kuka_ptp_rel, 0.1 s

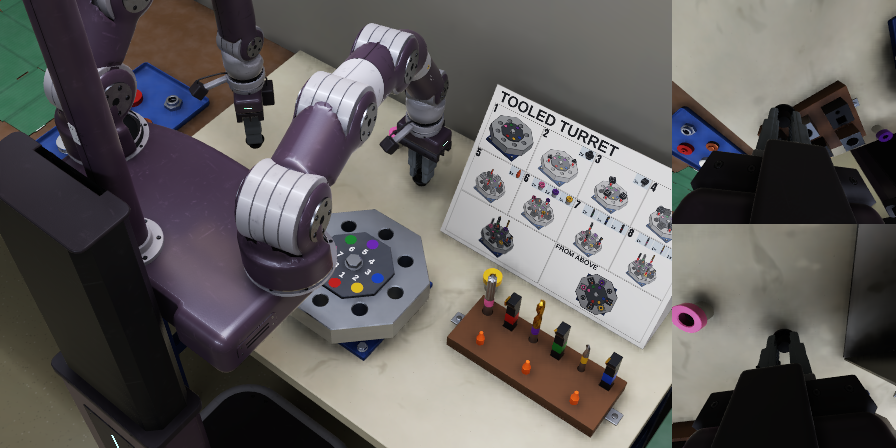R joints -14 79 10 56 0 35 14, 545 -72 40, -1 0 -100, 0 -100 0, 18. L joints 0 33 36 108 0 4 -45, 360 189 136, -1 0 -100, -71 -71 0, 18. Torso joints 845. Base. Camera -460 -754 1362, 47 43 -77, 64 -77 -4

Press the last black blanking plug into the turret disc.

R: PTP_REL {A1 0.63, A2 -6.05, A3 2.24, A4 5.85, A5 0.04, A6 -2.23, A7 0.83}
R: GRIP(9.1)
L: PTP_REL {A1 -1.62, A2 -0.72, A3 -0.20, A4 0.45, A5 -0.37, A6 0.45, A7 1.99}
L: GRIP(8.9)
